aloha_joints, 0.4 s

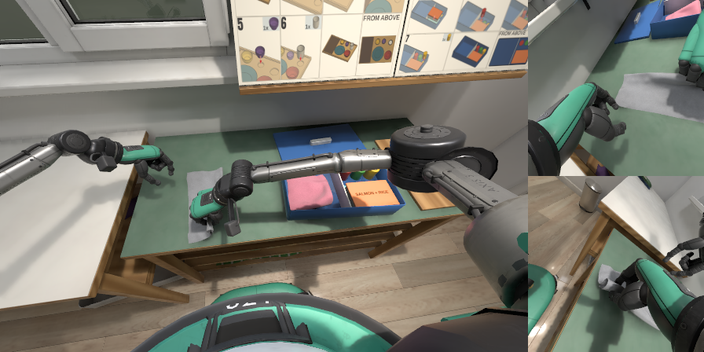R joints 72 24 -100 102 66 -39 -2, 346 104 43, 0 0 -100, 9 100 0, 0, tips 16 40 123, 17 55 124, 7 45 62, -10 43 56, -22 42 51. L joints 47 63 -56 95 93 -51 -25, 491 241 95, -13 -12 -98, -71 71 1, 17, tips 15 -24 124, 15 -69 125, 7 -43 74, -10 -40 66, -22 -40 59. Torso joints 283. Base. Head -8 49. Camera 113 -11 568, 58 -9 -81, -14 -99 1
[0.826, 1.094, -0.973, 1.650, 1.627, -0.895, -0.431, 0.18, 0.015, -0.024, 0.124, 0.015, -0.069, 0.125, 0.007, -0.043, 0.074, -0.010, -0.040, 0.066, -0.022, -0.040, 0.059, 1.250, 0.411, -1.750, 1.778, 1.150, -0.687, -0.043, 0.00, 0.016, 0.040, 0.123, 0.017, 0.055, 0.124, 0.007, 0.045, 0.062, -0.010, 0.043, 0.056, -0.022, 0.042, 0.051, 0.283, 0.000, 0.000, 0.000, -0.140, 0.856]

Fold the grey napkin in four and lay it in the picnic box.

[0.810, 1.116, -0.971, 1.682, 1.621, -0.869, -0.365, 0.24, 0.015, -0.020, 0.124, 0.015, -0.073, 0.125, 0.007, -0.043, 0.074, -0.010, -0.040, 0.067, -0.021, -0.040, 0.059, 1.249, 0.426, -1.725, 1.821, 1.067, -0.722, 0.091, 0.00, 0.017, 0.055, 0.117, 0.019, 0.039, 0.118, 0.007, 0.045, 0.063, -0.010, 0.043, 0.056, -0.021, 0.041, 0.051, 0.283, 0.000, 0.000, 0.000, -0.142, 0.853]
